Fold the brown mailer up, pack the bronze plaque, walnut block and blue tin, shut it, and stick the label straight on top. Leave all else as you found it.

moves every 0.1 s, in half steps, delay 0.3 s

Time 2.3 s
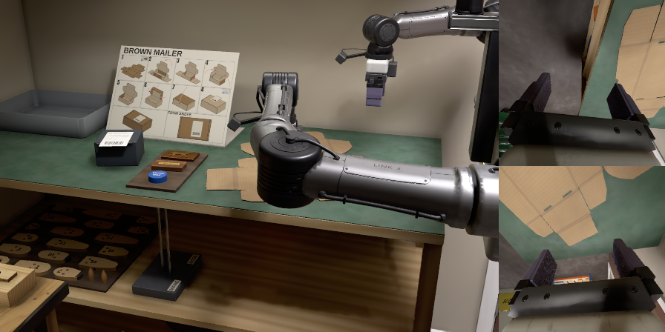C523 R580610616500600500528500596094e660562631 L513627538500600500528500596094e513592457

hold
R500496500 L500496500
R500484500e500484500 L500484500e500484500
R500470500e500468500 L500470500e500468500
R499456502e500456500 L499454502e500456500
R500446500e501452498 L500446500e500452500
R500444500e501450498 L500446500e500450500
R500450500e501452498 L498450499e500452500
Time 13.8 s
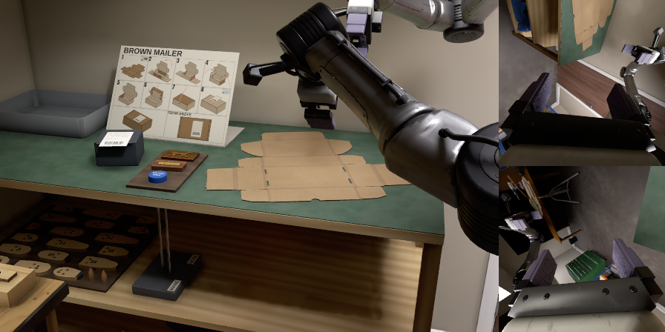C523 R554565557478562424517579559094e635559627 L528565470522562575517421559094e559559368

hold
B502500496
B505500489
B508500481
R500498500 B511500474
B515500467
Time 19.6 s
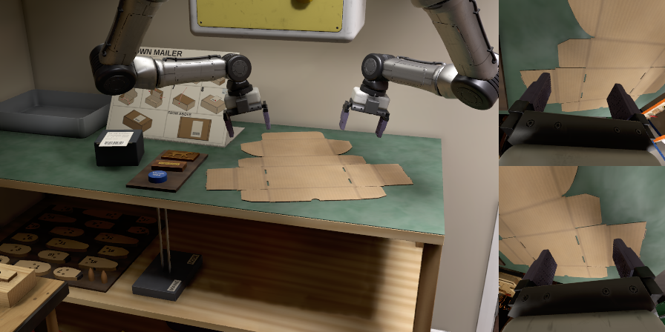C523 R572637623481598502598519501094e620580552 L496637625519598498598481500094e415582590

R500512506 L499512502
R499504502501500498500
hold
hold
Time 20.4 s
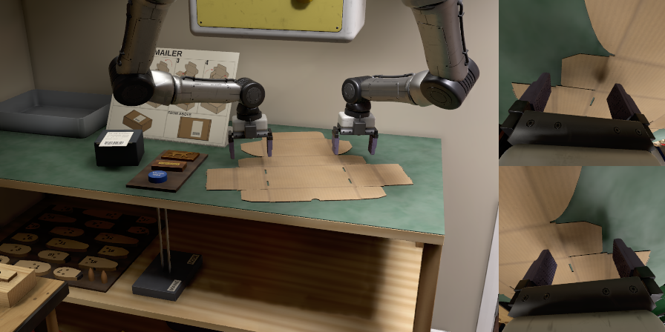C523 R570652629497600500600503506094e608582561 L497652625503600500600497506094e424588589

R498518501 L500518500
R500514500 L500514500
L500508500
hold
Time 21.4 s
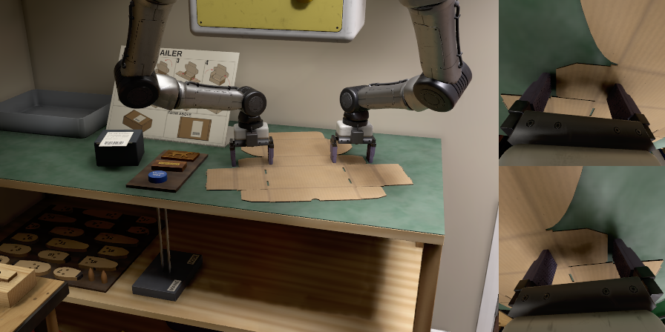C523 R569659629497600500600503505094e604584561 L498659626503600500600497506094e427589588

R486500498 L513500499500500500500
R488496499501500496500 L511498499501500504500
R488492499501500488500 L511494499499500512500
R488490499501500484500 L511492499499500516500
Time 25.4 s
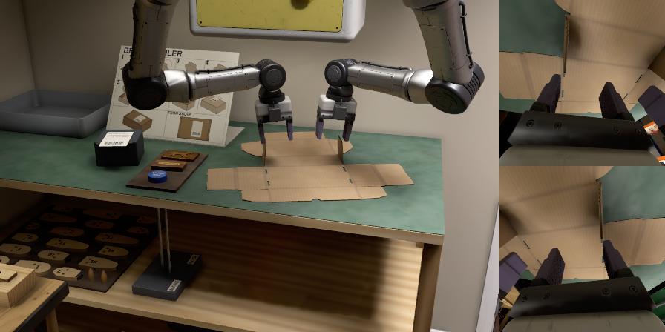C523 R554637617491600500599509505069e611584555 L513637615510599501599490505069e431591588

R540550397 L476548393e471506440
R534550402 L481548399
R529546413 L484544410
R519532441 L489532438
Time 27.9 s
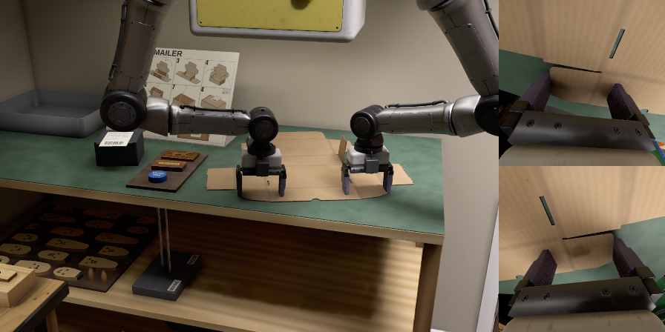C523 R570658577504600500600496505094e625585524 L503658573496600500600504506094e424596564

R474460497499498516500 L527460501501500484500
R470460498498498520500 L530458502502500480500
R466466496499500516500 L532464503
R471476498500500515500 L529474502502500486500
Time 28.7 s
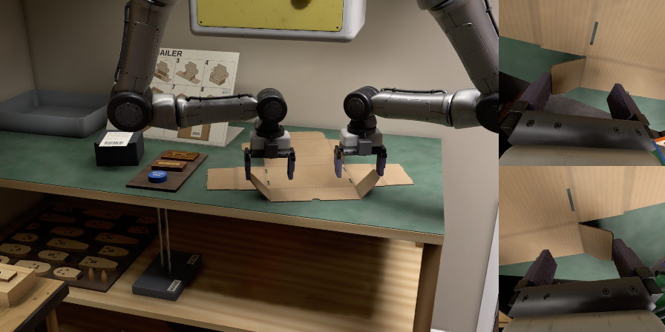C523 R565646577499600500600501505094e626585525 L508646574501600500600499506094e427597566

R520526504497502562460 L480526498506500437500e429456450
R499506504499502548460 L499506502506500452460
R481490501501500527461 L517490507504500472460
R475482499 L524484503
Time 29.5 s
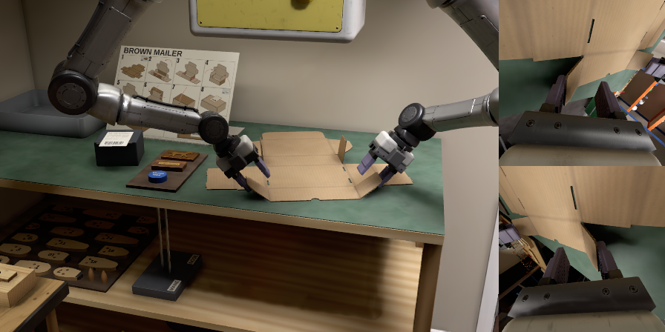C523 R570649577439579497579561505043e637576516 L503649573561579503579439504045e399583555

R451496496503500461500 L551496504499500539500
R443508496503500461500 L555506503497500539500
R445522497502500471500 L555522503498498530500
R451534498502500484500 L549534504499500518500
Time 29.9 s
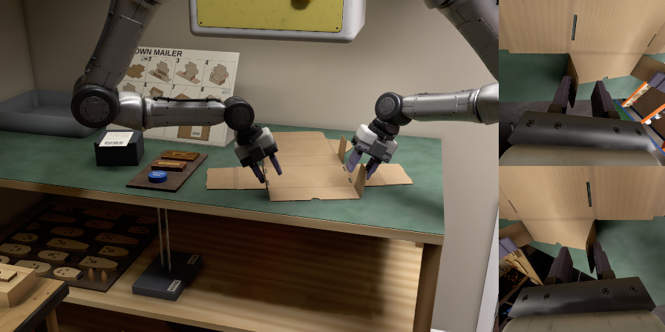C523 R562645576459591498591541505036e634578519 L511646574542591502591458505037e410591555

R464544496500500492500 L537544502500500508500
R474546497 L525544501
R486530498 L513530499
R494508498500500500504 L504506499500500500504
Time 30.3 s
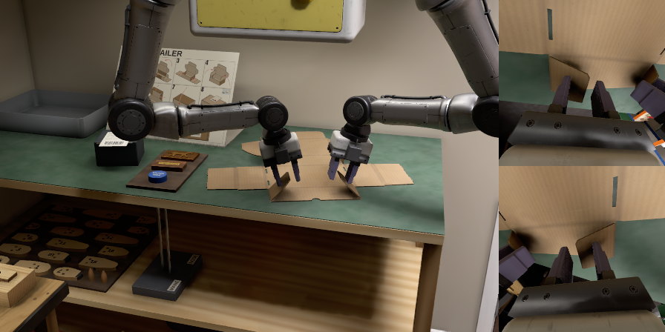C523 R551651576475597499597525505036e624586524 L521651574524597501597476505037e429599556

R499456502501500496500 L496454499499500504500e495498509
R501410504501498490540 L485406500500502508540e491496516
R498406522505482491540 L467396499502514509540e474490526
R495438540507462496540 L449418496504532507540
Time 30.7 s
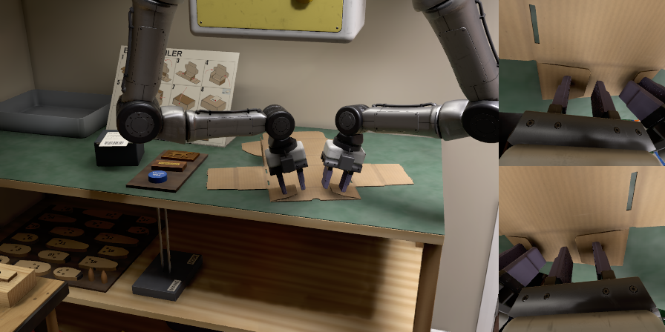C523 R549655576477597499597523505036e619589525 L524655574523597501597477505037e434600555

R490470555508446500538 L434454491505548504540
R492488564508438500500 L430478490506560502534
R488500563510436503500 L442494492506566502500
R483506558510436503500 L462500493507568504500
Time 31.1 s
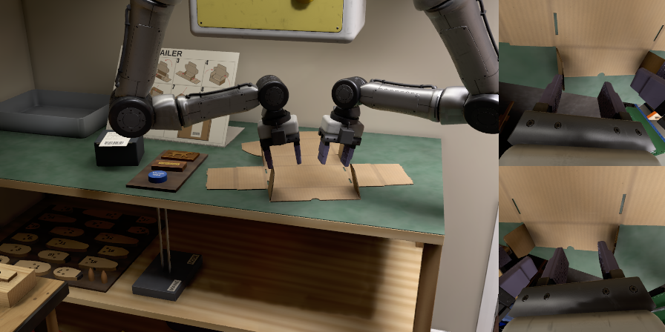C523 R548639581481598499596518523055e622587531 L516636574518598500598482491065e429598560

R479512546510436503500e484482564 L485504496507566504500
R473516536512436501500 L492506498507566506500
R468522526513436499500 L498506501508566509500
R462526518513436498500 L502506501508566509500
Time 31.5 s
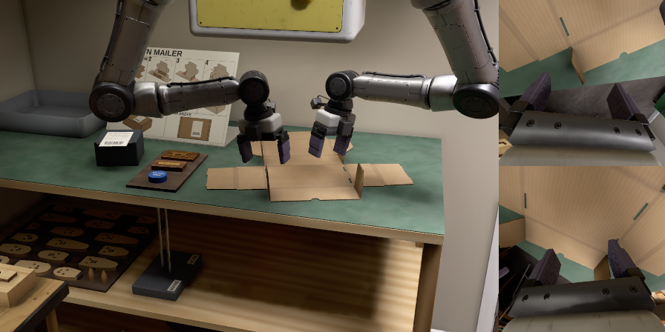C523 R545640594481598497572516568080e619582549 L506635572516599497580486442094e417591572

R459530513513436498500 L506506500508566509500e527492551
R457532511513438498500 L506508502508566509500
R458532509511440497500 L508508502508562509500
R462528510511446499500 L508508500507556506500
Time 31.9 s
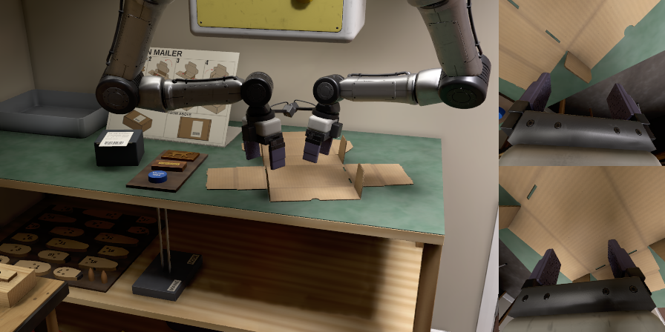C523 R539644599483599497540509591080e615581557 L506636572509600497551492414094e419590579

R473518507509462498500 L506504500505540505500
R486510504504480499500 L502502501501522502500
R494504498502492501500
hold
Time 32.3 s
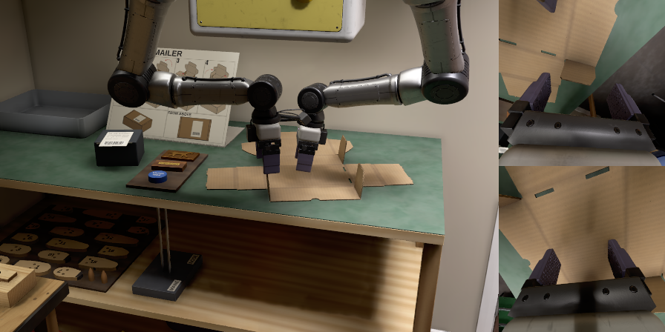C523 R531650601486599499500501600080e607581564 L507638572503600500511500401094e425588588

R500500500500500500500
hold
R499502502
R499518502
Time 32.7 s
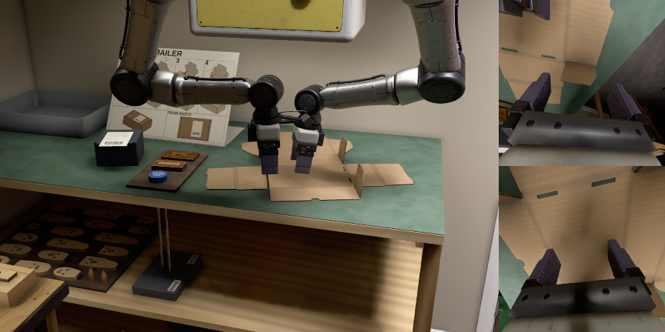C523 R529651601486599499494500600080e605581565 L507638572503600500505500400094e426588590

R499538504 L500502500
R499542502 L499522502
R500534500 L499546504
R500522500 L498562506
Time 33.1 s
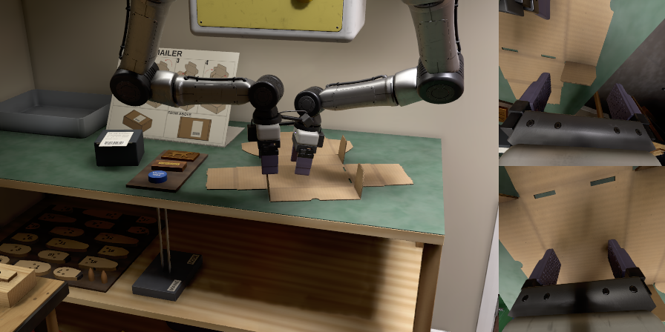C523 R529655602486599499495500600080e603582565 L508638573503600500506500400094e426588589

R500518500 L498562508
L496538515
R500518500 L498510522
L497488524
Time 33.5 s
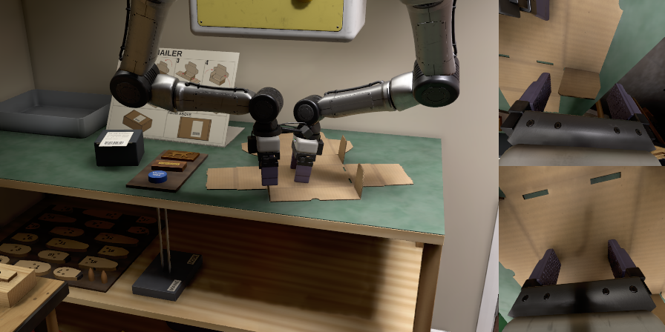C523 R529658602486599499495500600080e602583565 L507649574503600500506500400094e427589588

L498480522
L498476522
L498474530502500501500
L495474538
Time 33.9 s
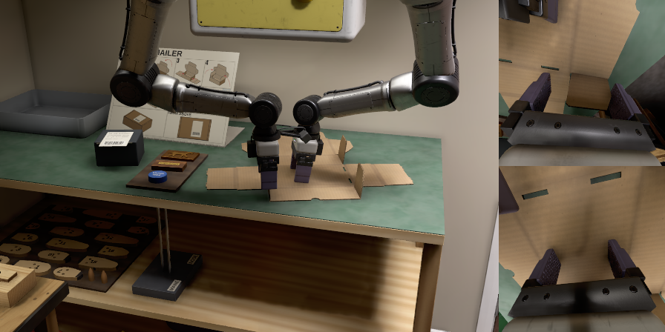C523 R529658602487599499495500600080e601583565 L507650577503600500505500400094e426588589

R499520498499500502500 L495476546e496482530
R499520496 L495480553
L494486559
L493494560
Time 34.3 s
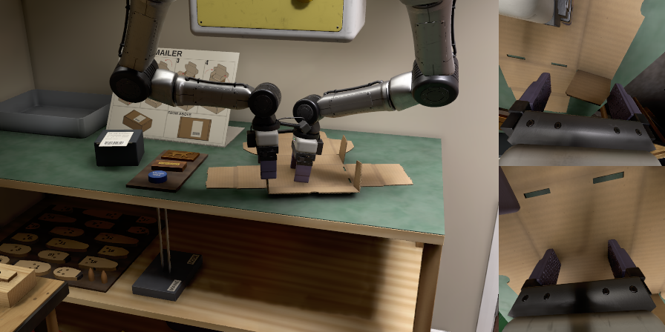C523 R529658602487599499495500600080e601583565 L507644582503600499505499400094e425586592

L493502562
L493510560
L493520552
L493524538
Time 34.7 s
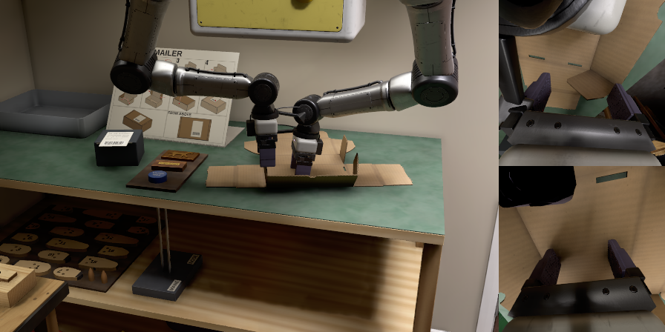C523 R529658603487599500496500600079e601583565 L507641592503600497505497400094e425583597

R500514492499498502466 L493526523
R503476488499498504500 L493524509
R507428481500498508500
R507392475499500510500e559466504
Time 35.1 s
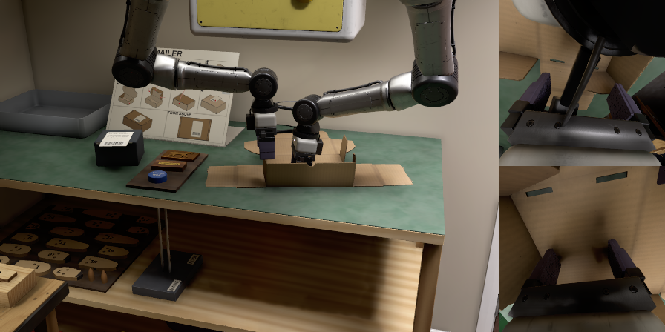C523 R529658603487599500496500600079e601583565 L507641601503600497505497400094e425580601

R504390466500500508500
R487426430499498510500
R472470396499498512500
R472520409497500510500
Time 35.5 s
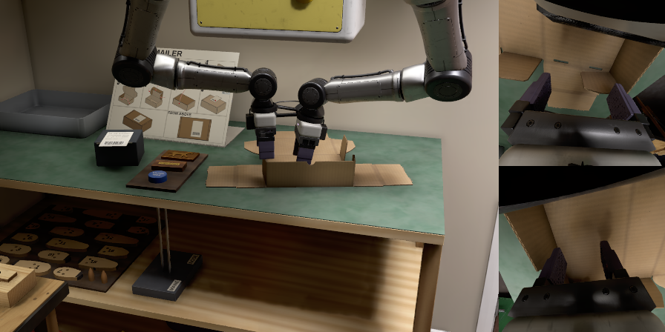C523 R530643599483599499495500600053e608580565 L506641602503600497505497400094e424580602

R482550453498500506460
R495558488499500502460
R499548498500500500460
R500532500
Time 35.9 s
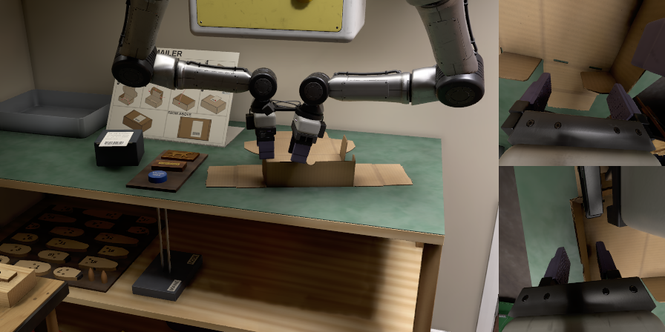C523 R526640584476597499495500600045e613581559 L506641602503600497505497400094e424580602

R500522500
R501514498500500500464
hold
hold
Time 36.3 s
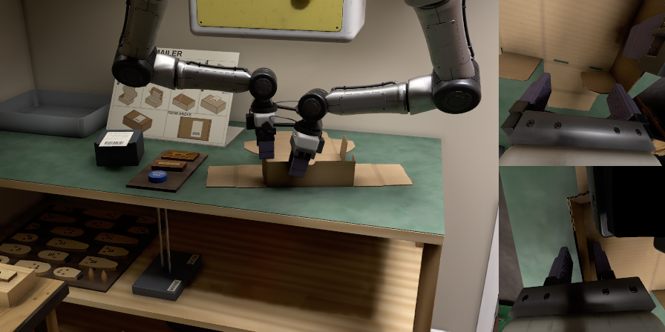C523 R525648583476597499495500600031e611584556 L506641602503600498505497400094e424580602

hold
hold
hold
hold
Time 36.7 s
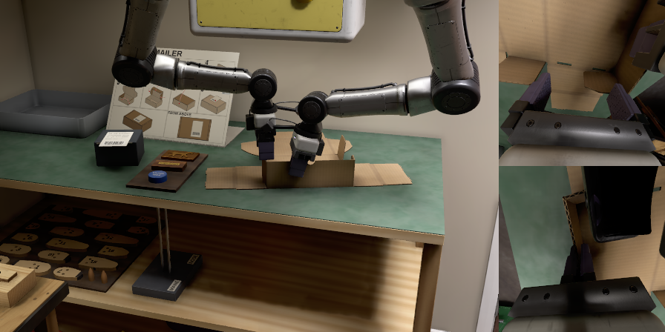C523 R525650584476597500495499600003e610584556 L506641602503600498505498400094e425580601

R500506494 L494490529
R500510494 L491470566
R501514496 L490472607
R501518496 L490496614
L493528591
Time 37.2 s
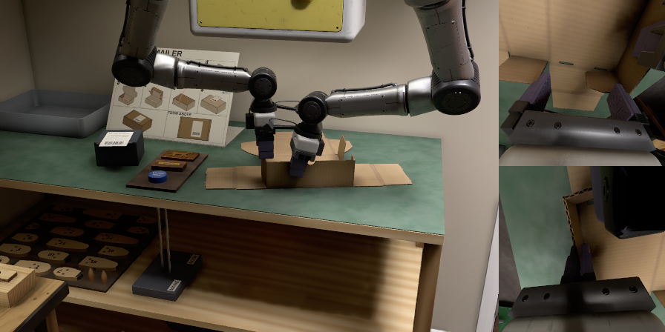C523 R525650584476597500495499600003e610584555 L506639608503600499505499400094e424577604

L496548557
L498564520
L499562502
L501540484
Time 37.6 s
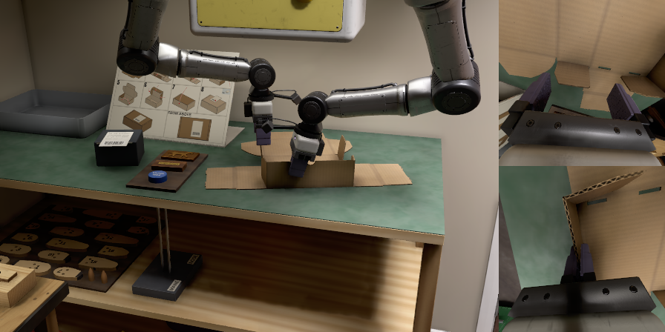C523 R525650584476597500495499600003e610584555 L505641626502600500505500400094e426574609

L498512477
L500488477
L501482475
L501478469
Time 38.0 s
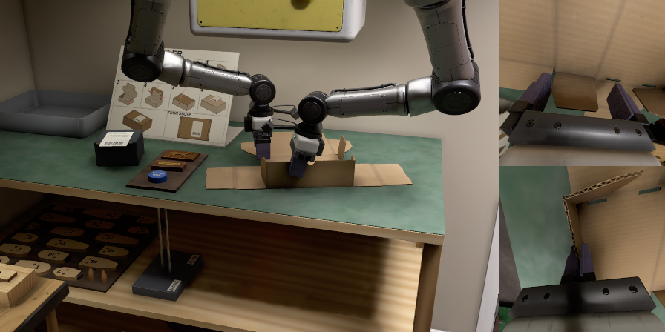C523 R525650584476597500495499600003e610584556 L505651626502600500505500400094e429577607

L502478463
L503476455492502500500e491496502
L502478449488502499494e491496502
L502482442485500500500
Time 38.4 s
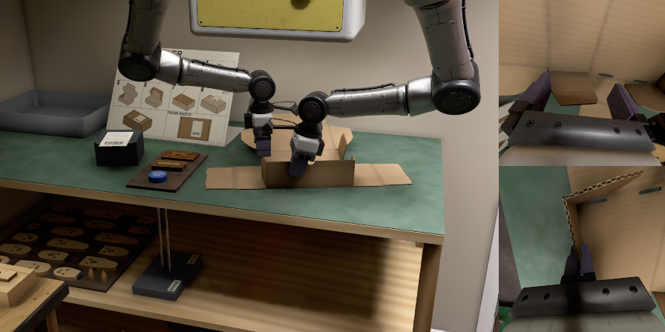C523 R525650584476597500495499600003e610584555 L505646623503600502506502400094e427577606

L503490438485500500486
L504500437485500500500
L501512438487502501490
L499520446
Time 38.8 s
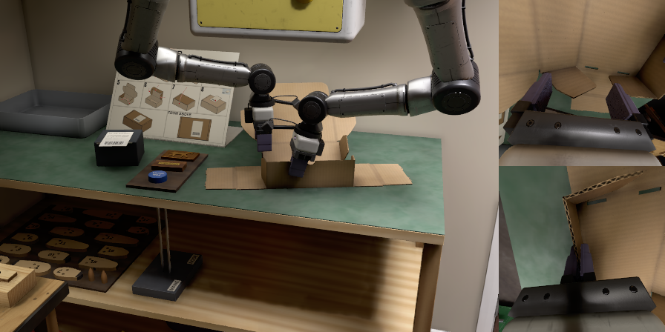C523 R525650584476597499495500600003e610584556 L505640616503600498506498400086e425576606

L499524454
L499526466496500501500
L498526472500500500500
L498524477504500501500
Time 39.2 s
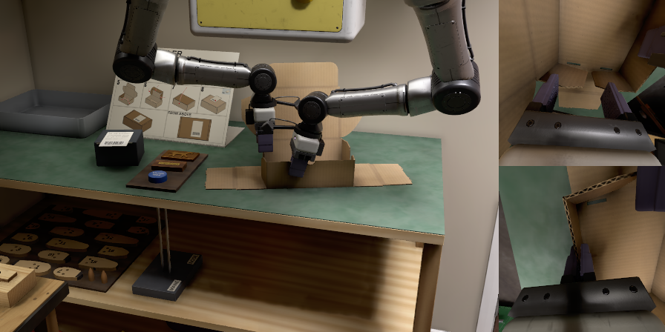C523 R525650584476597500495499600003e610584556 L506639607503600495505495400071e424578604

L497522480504500501500
L498518487502500501500
hold
hold
